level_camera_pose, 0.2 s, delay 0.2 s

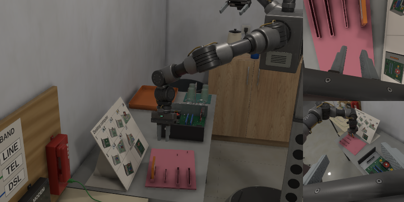R 427 226 1957, -59 50 -64, -73 1 68, 110. L 63 750 1496, -2 96 -27, -90 10 42, 29. Base. Camera 893, 0 35 94, 100 -1 0
R607556739441550436427501568110 L516688624498596473410510542029 B500500500

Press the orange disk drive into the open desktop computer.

L506691604497594465400500509029
